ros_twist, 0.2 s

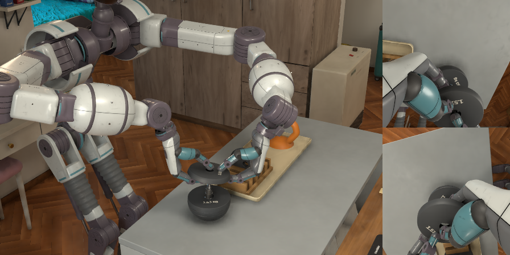R 643 -182 169, 66 62 -43, -31 -29 -90, 14, tips 22 47 151, 33 80 154, 8 84 155. L 686 -146 155, -70 -66 -28, -20 -20 96, 12, tips 21 -43 152, 29 -75 154, 6 -77 155. Base. Camera 1369 -1358 1004, -49 75 -45, 84 54 -3

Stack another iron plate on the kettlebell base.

right_twist: {linear: {x: -0.033, y: -0.035, z: -0.008}, angular: {x: -0.08, y: 0.07, z: 0.00}}
right_gripper: {position: 0.000}
right_thumb: {thumb_x: 0.000, thumb_y: 0.000, thumb_z: 0.000}
right_index: {index_x: 0.000, index_y: 0.000, index_z: 0.000}
right_middle: {middle_x: 0.005, middle_y: -0.006, middle_z: -0.002}
left_twist: {linear: {x: -0.004, y: 0.006, z: -0.001}, angular: {x: 0.20, y: -0.21, z: 0.00}}
left_gripper: {position: 0.001}
left_thumb: {thumb_x: 0.000, thumb_y: 0.000, thumb_z: 0.000}
left_index: {index_x: 0.000, index_y: 0.000, index_z: 0.000}
left_middle: {middle_x: 0.000, middle_y: 0.000, middle_z: 0.000}
cmd_vel: {linear: {x: 0.000, y: 0.000}, angular: {z: 0.00}}
